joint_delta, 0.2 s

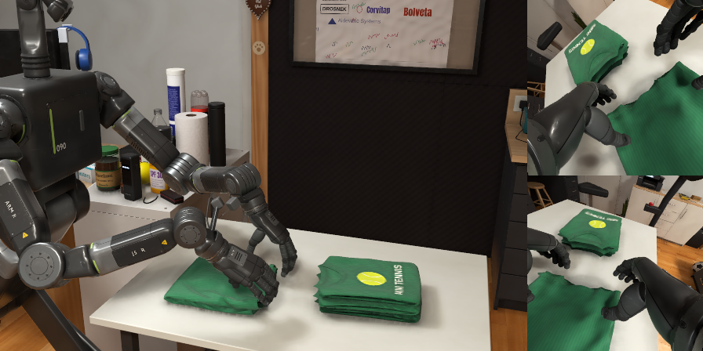R joints 35 15 -27 83 30 -64 34, 585 -85 867, 0 42 -91, 100 -1 0, 69, tips 15 5 124, 21 89 125, 4 89 125, -13 89 121, -28 92 108. L joints 45 8 -40 75 19 -80 37, 570 60 847, -16 -7 -99, -99 1 16, 81, tips 15 2 124, 21 -95 126, 4 -95 125, -13 -95 122, -27 -94 107. Torso joints 337. Base. Camera 977 -1196 1531, -30 90 -32, 95 32 0

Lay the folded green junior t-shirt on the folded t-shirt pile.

R500500500500500500500499t501500500i500500500m500500500r500500500l500500501 L495499498492496512500501t500500500i500500500m500500500r500500500l499498499
